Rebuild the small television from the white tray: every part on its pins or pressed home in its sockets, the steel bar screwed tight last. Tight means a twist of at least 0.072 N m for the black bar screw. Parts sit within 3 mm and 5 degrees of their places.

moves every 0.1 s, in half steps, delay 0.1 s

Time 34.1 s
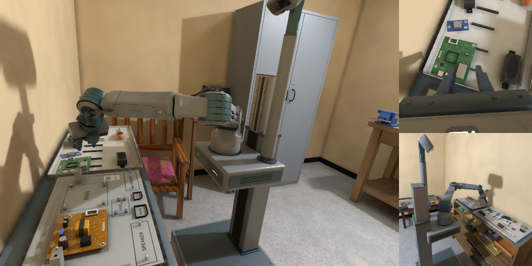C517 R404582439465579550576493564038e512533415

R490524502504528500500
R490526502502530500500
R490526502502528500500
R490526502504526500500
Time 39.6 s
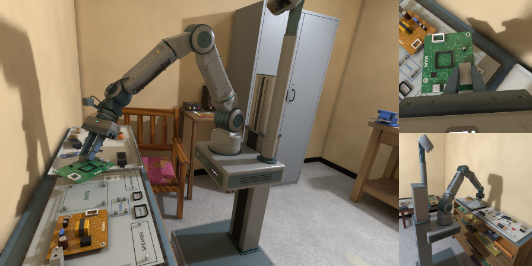C517 R416579409480579443405499532021e493482470

R491504466494440498500
R489506468496442498500
R491510470496446498500
R491530474498452498500
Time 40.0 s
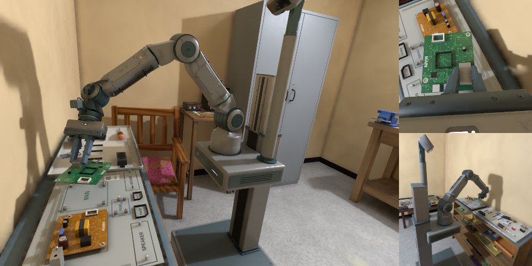C517 R415581402508578438401501488021e480493467

R491550480498460498500
R494554488500476498500
R498544496500490500500
R502524500
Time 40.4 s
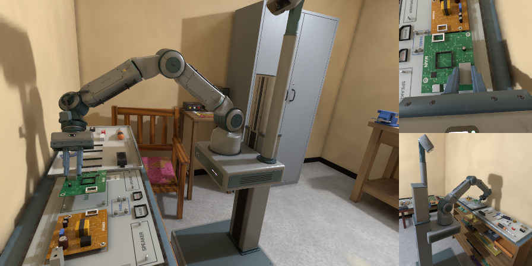C517 R413589399524577441406502465021e472503464

hold
hold
hold
R500500500500500498500
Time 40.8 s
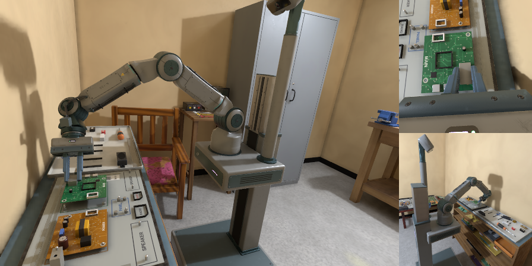C517 R413592399524577441407501464021e471505464

R502504498
R502506498
R502508500
R500508500
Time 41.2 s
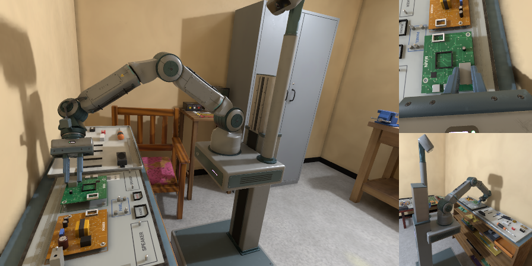C517 R414594398525577441407502464021e470506464

R500510500
R500508500
R500508502
R498508502
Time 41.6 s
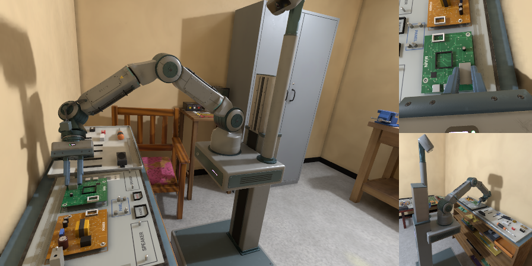C517 R414596398525577441407502464021e470507463

R500508500
R500506500
hold
hold
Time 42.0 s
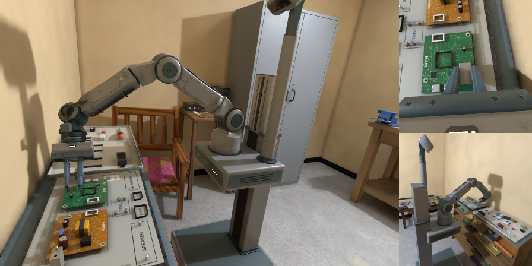C517 R413596398525577441407502464021e470507463

R500500500
hold
hold
hold
R500500500500500500512
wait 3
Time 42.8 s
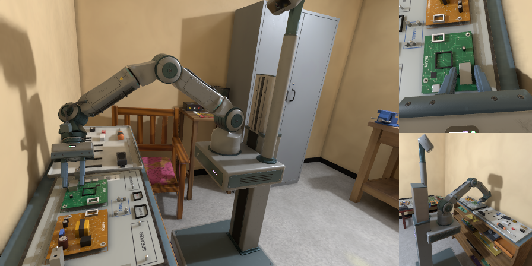C517 R413597398525577441407502464033e470507463

R500492500
R500476500
R496464508500504500503
R491466524500508500500
R481478545500514500507
